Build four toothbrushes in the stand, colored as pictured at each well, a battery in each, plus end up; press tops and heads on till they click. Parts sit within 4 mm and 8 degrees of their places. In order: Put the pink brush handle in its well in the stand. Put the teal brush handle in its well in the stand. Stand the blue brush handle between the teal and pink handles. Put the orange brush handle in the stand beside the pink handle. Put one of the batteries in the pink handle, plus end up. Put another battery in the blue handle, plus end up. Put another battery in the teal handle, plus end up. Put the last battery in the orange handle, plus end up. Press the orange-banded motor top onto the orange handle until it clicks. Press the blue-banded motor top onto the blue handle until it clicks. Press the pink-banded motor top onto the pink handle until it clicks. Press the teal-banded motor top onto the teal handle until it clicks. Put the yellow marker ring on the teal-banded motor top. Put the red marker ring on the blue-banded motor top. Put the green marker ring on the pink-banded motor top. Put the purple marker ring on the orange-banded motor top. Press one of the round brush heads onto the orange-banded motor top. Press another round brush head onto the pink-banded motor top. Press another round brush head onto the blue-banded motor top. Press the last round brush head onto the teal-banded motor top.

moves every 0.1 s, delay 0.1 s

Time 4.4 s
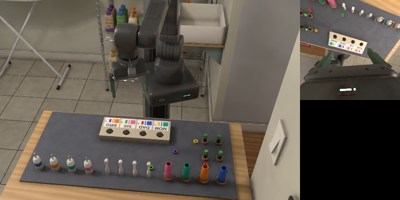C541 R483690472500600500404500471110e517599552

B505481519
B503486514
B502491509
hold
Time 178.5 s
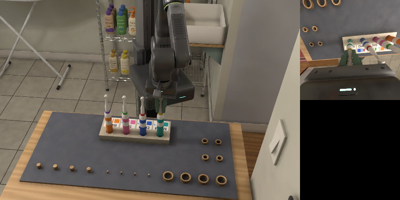C541 R510715478500600500401500510014e520599550

R500509501
R500507501
hold
hold
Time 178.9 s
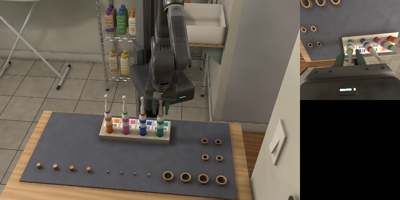C541 R510718478500600500401500510040e520599548

R501498502
R501491508
R502482517
R503470528
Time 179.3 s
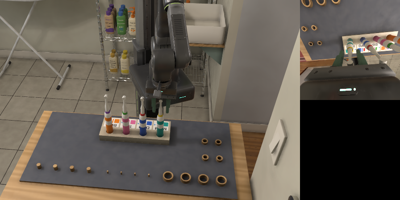C541 R511715480500600500401500510040e520599550

R504461535
R504458537
R504462535
R503472526
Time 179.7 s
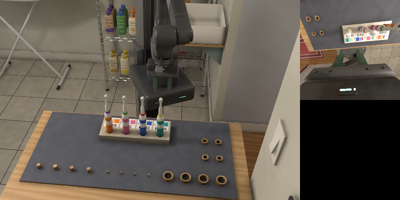C541 R512699494500600499401500510040e517596572

R502482517
R501491508
hold
hold
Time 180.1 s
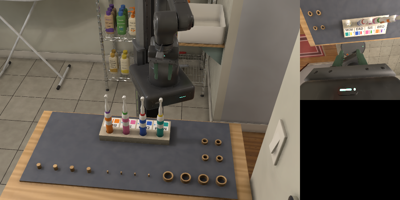C541 R513693501500600499401500510040e515597585

hold
hold
hold
hold
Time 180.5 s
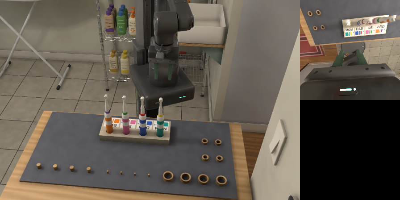C541 R513693500500600500401500510040e515597585

hold
hold
hold
hold
